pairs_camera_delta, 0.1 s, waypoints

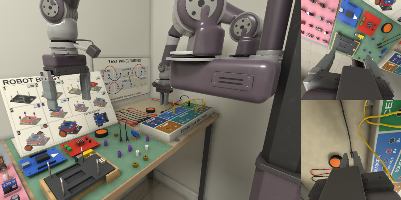R 86 20 1027, 0 96 27, 82 16 -55, 19. L -222 0 454, -1 96 28, 47 -24 85, 94. Base. Camera 358, 1 -96 -27

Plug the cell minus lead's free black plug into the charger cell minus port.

R: position x=-4 y=+44 z=+4 rotation rx=-0.2 ry=+0.4 rz=+0.3 grip=+1 | L: position x=+0 y=+0 z=+1 | base forward=+0 left=-1 turn_left=+0.0
